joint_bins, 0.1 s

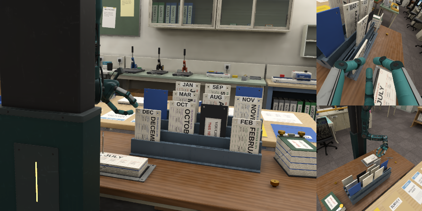R joints -33 -10 107 -72 -77 -161, 381 -60 208, 13 -85 -52, -98 -3 -20, 23, tips 0 -20 153, 17 10 153, -17 10 153. Torso joints 783. Base. Camera -815 -429 461, 96 21 -19, 23 -97 4

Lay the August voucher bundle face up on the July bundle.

151 133 136 137 137 124 41 128 128 128 128 128 128 128 128 128 128 128 128 128
